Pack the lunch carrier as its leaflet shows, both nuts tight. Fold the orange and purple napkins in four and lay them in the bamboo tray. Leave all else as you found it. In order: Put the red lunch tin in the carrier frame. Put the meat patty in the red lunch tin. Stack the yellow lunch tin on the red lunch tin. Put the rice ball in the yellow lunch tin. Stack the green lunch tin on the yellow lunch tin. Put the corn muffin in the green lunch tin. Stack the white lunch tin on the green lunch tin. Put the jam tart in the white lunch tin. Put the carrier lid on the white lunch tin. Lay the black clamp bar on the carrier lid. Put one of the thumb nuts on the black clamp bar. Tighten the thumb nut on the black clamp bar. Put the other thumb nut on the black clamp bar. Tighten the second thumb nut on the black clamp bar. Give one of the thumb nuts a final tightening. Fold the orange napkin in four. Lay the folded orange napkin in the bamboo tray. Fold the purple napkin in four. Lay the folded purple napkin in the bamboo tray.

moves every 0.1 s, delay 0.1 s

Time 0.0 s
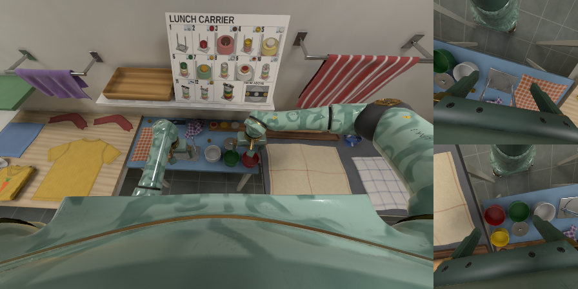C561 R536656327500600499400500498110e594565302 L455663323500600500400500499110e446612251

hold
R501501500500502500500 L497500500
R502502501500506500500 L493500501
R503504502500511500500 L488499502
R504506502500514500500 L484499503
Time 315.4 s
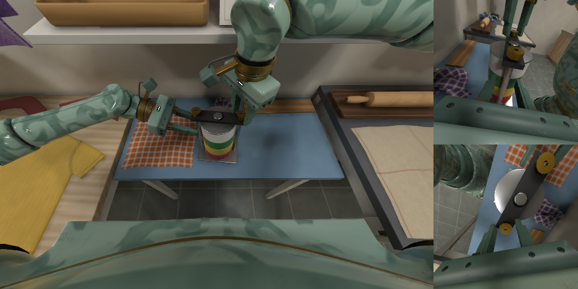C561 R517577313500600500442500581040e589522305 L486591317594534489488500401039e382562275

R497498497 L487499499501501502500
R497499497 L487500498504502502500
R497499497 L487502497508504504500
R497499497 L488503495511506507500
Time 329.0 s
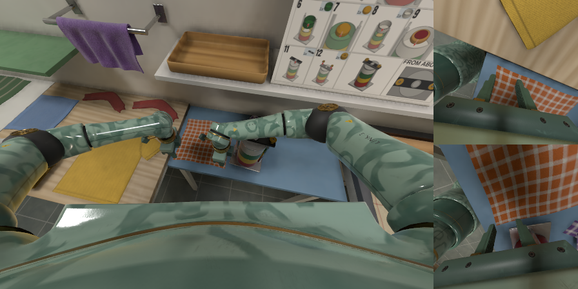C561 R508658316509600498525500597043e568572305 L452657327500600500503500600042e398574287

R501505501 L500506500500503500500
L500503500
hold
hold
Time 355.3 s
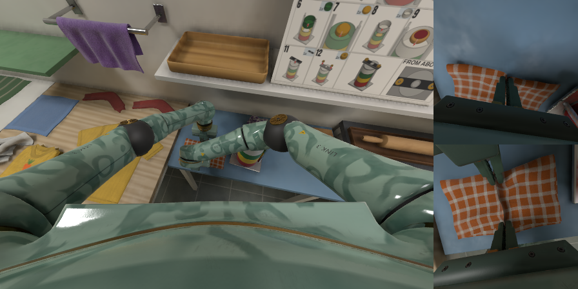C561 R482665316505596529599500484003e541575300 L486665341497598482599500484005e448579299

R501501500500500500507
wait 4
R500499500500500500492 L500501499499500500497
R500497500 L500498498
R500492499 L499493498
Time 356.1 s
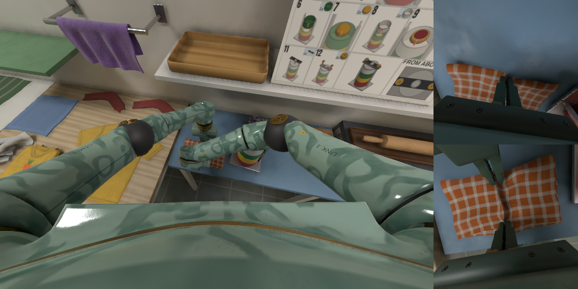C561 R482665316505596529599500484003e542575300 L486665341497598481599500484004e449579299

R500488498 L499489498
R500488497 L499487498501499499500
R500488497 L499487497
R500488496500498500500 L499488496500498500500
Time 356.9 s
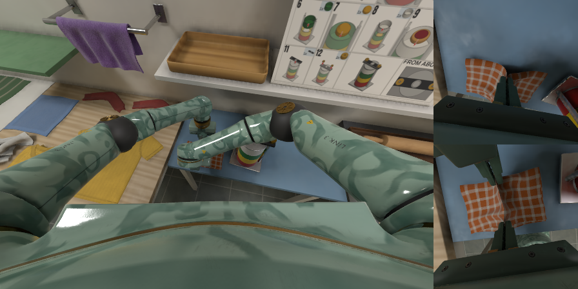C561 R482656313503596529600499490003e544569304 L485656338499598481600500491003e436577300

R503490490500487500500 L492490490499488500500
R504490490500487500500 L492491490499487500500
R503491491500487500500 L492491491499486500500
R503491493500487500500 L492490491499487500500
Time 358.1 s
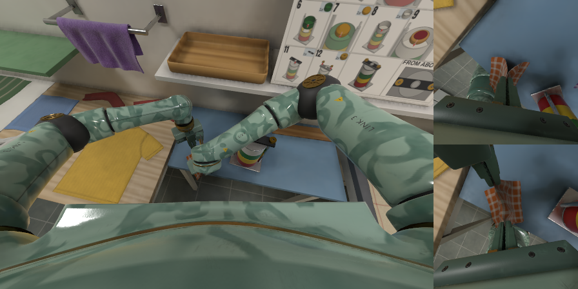C561 R487644305486596526587500549003e555556311 L474644326510598483587500549003e410572297

R503491500499486500500 L493491492499485500500
R503491501500486500500 L494491493500485500500
R503491502500486500500e507485504 L494491494500486501500
R503491504500486500500 L494491495499486501500
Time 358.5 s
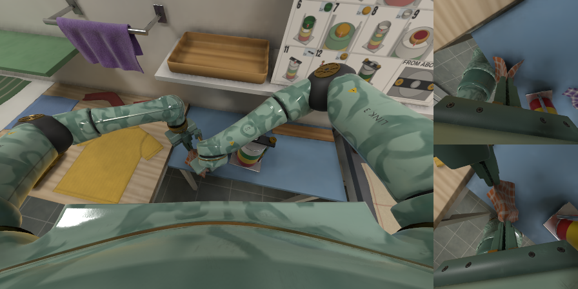C561 R488640304480596522574500567003e558551312 L471640323514598486574499568003e403570294

R503492504500486500500 L495492495499486500500
R503492504500486500500 L495492495500486500500
R502491504500486500500 L496491495500486500500
R502491505500486500500 L496491495500486500500
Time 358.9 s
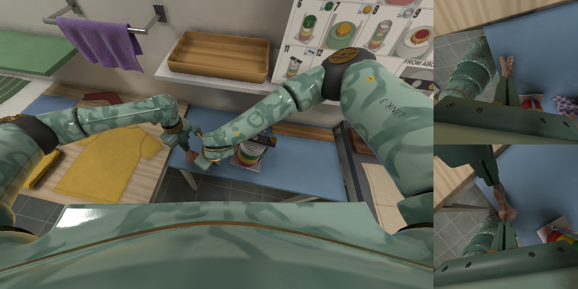C561 R489636306477596518560500580003e562545314 L469636321516598488560500580003e398567292

R502492505500486500500 L495492495500487500500
R502492505500486500500 L496492494500487500500
R501492505500486500500 L496492494500486500500
R501492505500486500500 L497493494500486501500
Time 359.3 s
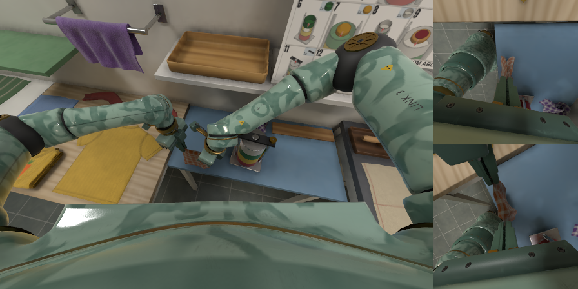C561 R490632308473596512541500591003e564540314 L467633318518598492541500591003e393565290

R501493504499487499500e499486500 L497493495500488501500
R501495504500491499500e498489500 L498495496500491500500
R501497502500495500500e499494500 L498497497500494500500
R500498501500497500500e500497500
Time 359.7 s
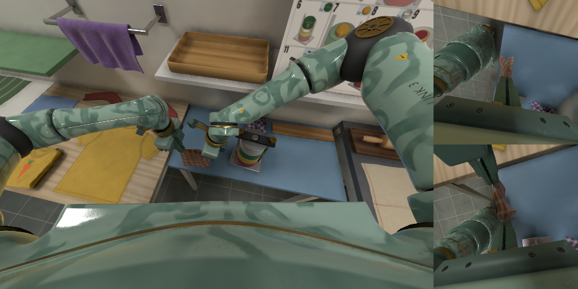C561 R490630311472596506522500598003e564535314 L466630316519598496523500597003e391563288

hold
R501500499
hold
hold
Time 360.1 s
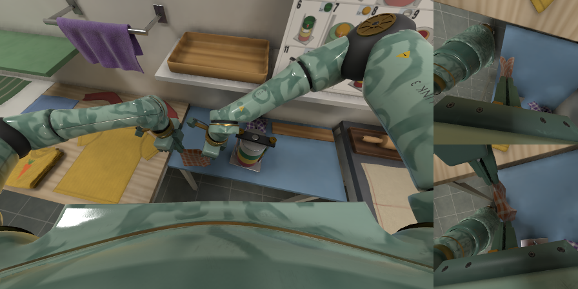C561 R490629311471596505518500598003e564534314 L466629316519598496519500598003e390563288

L500499500
hold
hold
hold
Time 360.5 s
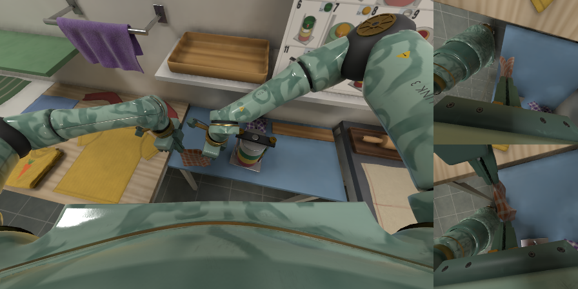C561 R490629311471596505518500598003e565534314 L466629316519598496519500598003e390563288

hold
hold
R501497500 L499497500
R501492500e505499499 L499493500e500492500
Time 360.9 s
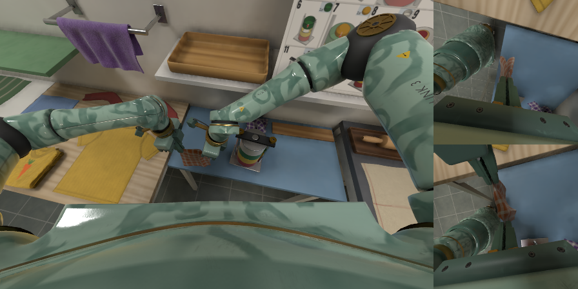C561 R490629311471596505519500598003e565534314 L466629316519598496519500598003e390563288

R500487499e507497497 L500487500e501486499
R501483499e505492496 L500483499e501482498
R501480499e505487496 L500480499e501479498
R501476500e505484496 L499476500e500477498
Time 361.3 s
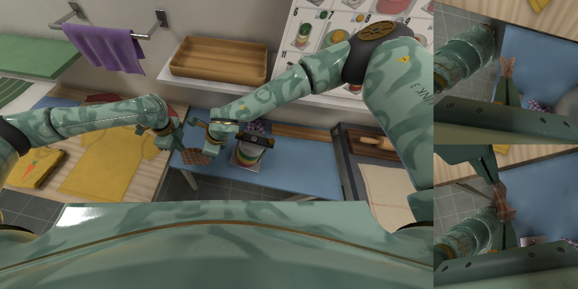C561 R490629312471596505518500598003e567536314 L466629317519598496519500598003e390562288

R500474500e505482496 L499474500e500476498
R501476500e504482497 L500475499e500477498
R501479499e503483497 L500478500e501478499
R501480499e502484497 L499480500e501479499
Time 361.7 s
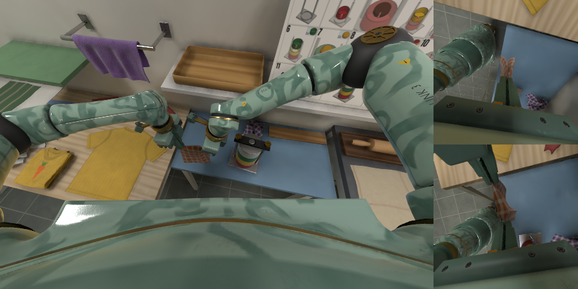C561 R490627314471596505519500598003e569539314 L466627319519598496519500598003e391562290

R501479500e502483497 L499479500e500479498
R501479500e502482497 L500479500e501479498
R501478499e501481497 L500479500e501478499
R501480499e501482498 L499480499e500479499
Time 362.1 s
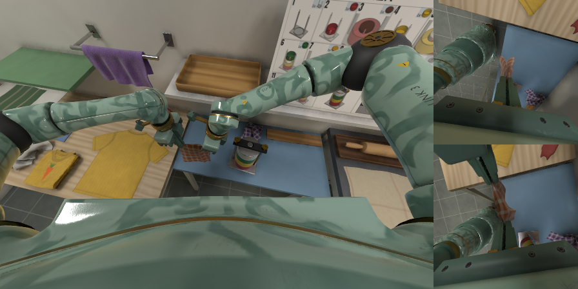C561 R490627316471596505518500598003e570540315 L466627320519598496519500598003e391561290

R500481500e501484498 L499481499e500481499
R500482500e501484498 L499482500e501482499
R501482500e501483498 L500482500e501481499
R501480499e502483498 L500480499e501480499
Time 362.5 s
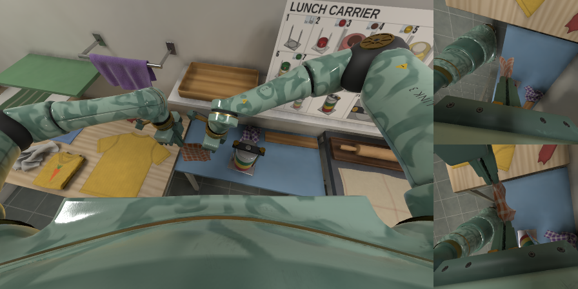C561 R490627317471596505518500598003e570541315 L466627321519598496519500598003e391561291

R501479499e502482498 L500479499e500479499
R501479499e501482498 L500479499e500479499
R501478500e501481499 L500478500e500479500
R501481500e501483499 L499481500e500481500
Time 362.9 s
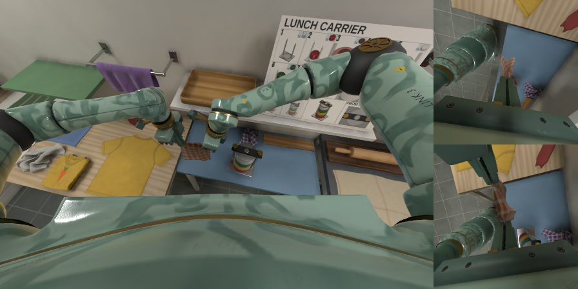C561 R490628317471596505518500598003e571543315 L466628322519598496519500598003e391561291

R501483499e501485499 L499483499e500482499
R501482499e501485499 L499482499e500481499
R501481499e501484499 L500481500e501481500
R501481500e501484499 L500481500e501481500
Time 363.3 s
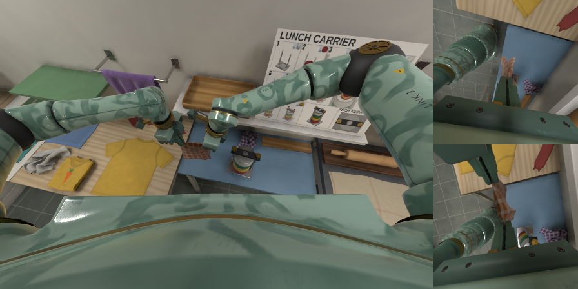C561 R490627318471596505518500598003e572544314 L466628322519598496519500598003e392561291

R501481500e501485499 L499481500e500481499
R501483499e501486499 L499483500e500482499
R501488499e501489498 L499487500e501485499
R501492500e501495499 L500492499e501490499
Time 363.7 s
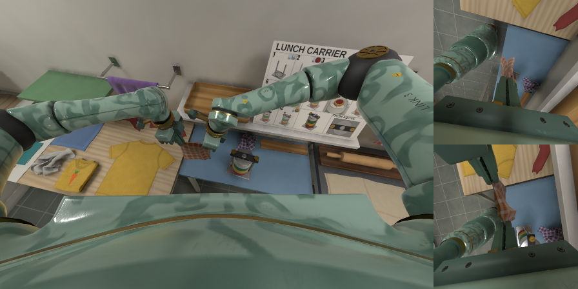C561 R490628318471596505518500598003e572546314 L466628323519598496519500598003e392562291

Re501500499
hold
hold
L499499500
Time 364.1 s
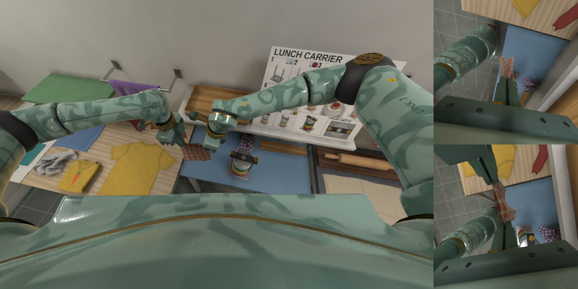C561 R490630318471596505518500598003e573549314 L466630323519598496519500598003e392563291

hold
hold
hold
hold
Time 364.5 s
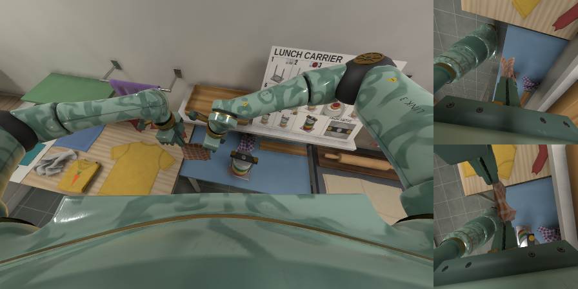C561 R490629318471596505518500598003e573548314 L466630323519598496519500598003e392563291

hold
hold
hold
hold
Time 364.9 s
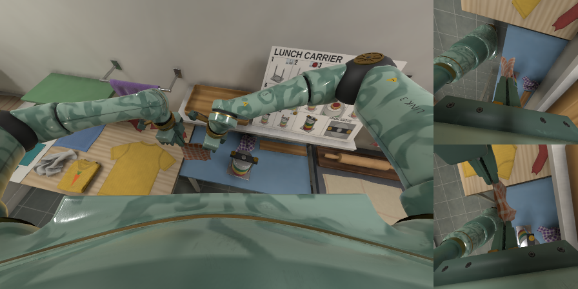C561 R490629318471596505518500598003e573548314 L466630323519598496519500598003e392563291

hold
hold
hold
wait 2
R501495500 L500495500
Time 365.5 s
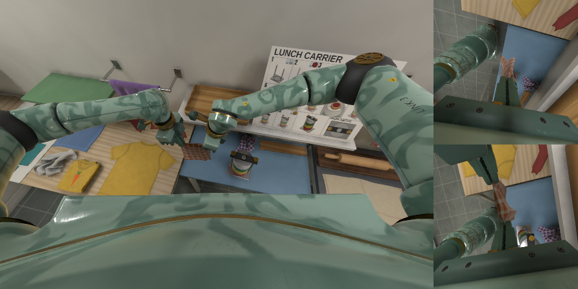C561 R490629318471596505518500598003e573548314 L466630323519598496519500598003e392563291

R501490500 L500490500
R501483499 L499483500
R500477499 L499477500
R500474500 L499474501
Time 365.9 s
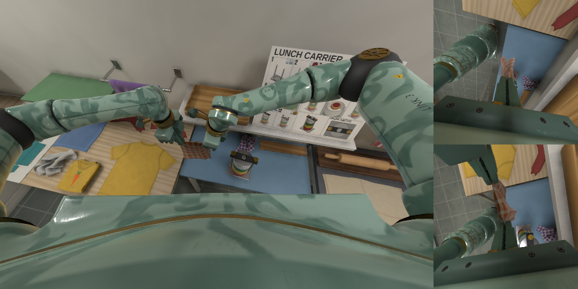C561 R490625318471596505518500598003e573546314 L466626323519598496519500598003e391560292

R501474501 L499474502
R501475502500501499500 L500475502
R501476502 L500476502
R501478502 L499478502
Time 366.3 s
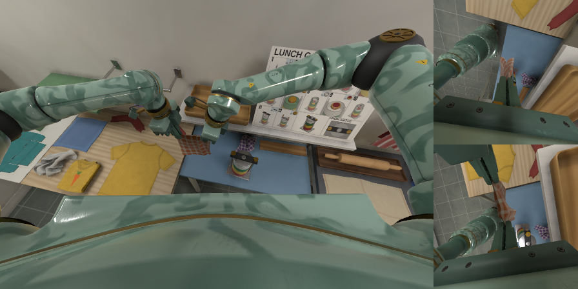C561 R490614319471596506519500598003e575539315 L466615324519598496519500598003e390554293

R501479502 L499479503
R501481504500500500500 L500480505
R501482506 L500482506501500500500
R502482510503500499500 L501483510503500500500
